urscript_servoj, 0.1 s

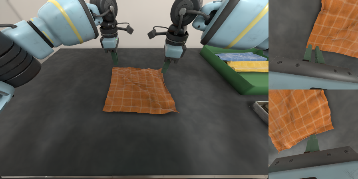R joints 142 29 -89 86 -79 95 -20, 585 -135 65, 2 4 -100, 98 -20 2, 0. L joints 137 12 -84 56 -87 98 -46, 668 96 61, 3 -4 -100, -100 0 -3, 13. Torso joints 218. Base. Head 0 49. Camera 250 0 313, 66 0 -75, 0 -100 0
servoj([2.4725, 0.5038, -1.5596, 1.5073, -1.3733, 1.6608, -0.3469]) # right
rq_move(255) # right
servoj([2.3903, 0.2120, -1.4678, 0.9727, -1.5149, 1.7156, -0.7944]) # left
rq_move(225) # left
set_torso([0.218])
set_base([0.000, 0.000, 0.0000])
set_head([0.0013, 0.8494])

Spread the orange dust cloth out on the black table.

servoj([2.4583, 0.4462, -1.5520, 1.3492, -1.3975, 1.6738, -0.5778]) # right
rq_move(254) # right
servoj([2.3930, 0.2123, -1.4623, 0.9656, -1.5106, 1.7164, -0.8002]) # left
rq_move(214) # left
set_base([0.000, 0.000, 0.0004])
set_head([0.0013, 0.8466])
